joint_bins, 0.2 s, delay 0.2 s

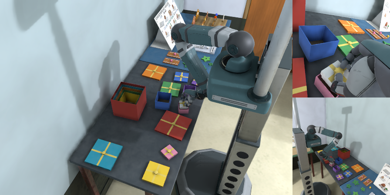R joints 24 97 131 -92 31, 294 -72 60, 30 20 -93, 66 -75 5, 6, tips 18 32 106, 18 61 108, 7 44 63. Torso joints 905. Base. Camera 55 996 1213, 30 -64 -71, -92 -38 -4

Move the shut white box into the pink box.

128 134 121 129 128 0 128 128 128 128 128 128 128 128 128 128 128 128 128
